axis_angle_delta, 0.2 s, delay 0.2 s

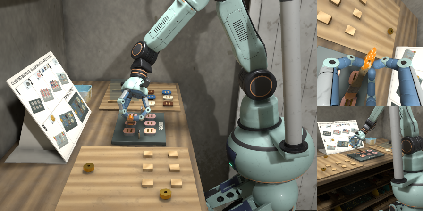R 436 142 93, 20 60 -77, 98 -15 14, 18, tips 0 -24 132, 14 8 130, -7 8 129. Base. Camera 361 1170 539, -3 -93 -36, -100 2 3

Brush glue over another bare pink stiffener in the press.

position: -0.5 0.5 0.2; rotation: 0.65 -0.61 -0.45 0.1; gripper: 0.2; thumb: 0.0 1.5 -0.8; index: -0.4 -1.0 -0.6; middle: 0.1 -1.5 -0.7
